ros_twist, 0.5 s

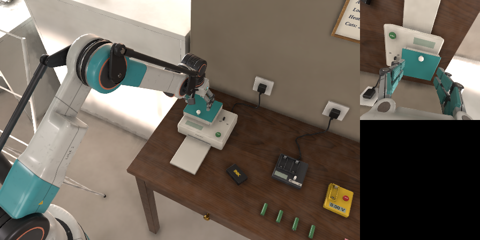R 664 482 957, 18 18 -97, -71 71 0, 85. Camera 345 -337 1932, 17 60 -78, 96 -29 -1

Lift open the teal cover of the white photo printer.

twist: {linear: {x: -0.001, y: -0.004, z: -0.020}, angular: {x: 0.00, y: 0.00, z: 0.00}}
gripper: {position: 0.045}
